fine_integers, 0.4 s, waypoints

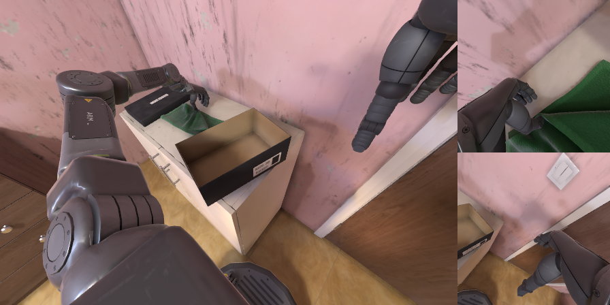R 366 52 343, 0 0 -100, 100 0 0, 96, tips 15 -12 123, 21 106 124, 4 106 125, -13 107 122, -28 104 102. L 509 668 28, -1 6 -100, -100 0 1, 40, tips 15 -19 124, 21 -74 125, 4 -74 125, -13 -75 122, -28 -77 109. Camera 132 61 483, 41 50 -76, 68 -72 -11
36614,5216,34299,-22195,-22224,35,9600,1492,-1202,12307,2112,10563,12425,393,10631,12533,-1256,10666,12163,-2816,10434,10224,50899,66804,2789,-21922,21998,670,4025,1498,-1921,12406,2117,-7444,12524,382,-7449,12541,-1258,-7530,12194,-2787,-7682,10947

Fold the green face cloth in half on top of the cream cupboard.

36594,5209,34307,-22195,-22224,10,9600,1492,-1200,12307,2112,10562,12425,393,10631,12533,-1256,10666,12164,-2816,10434,10224,51314,57585,3622,-22876,23177,-2008,4041,1451,-1882,12409,2108,-7465,12527,385,-7455,12538,-1255,-7535,12190,-2777,-7640,10939
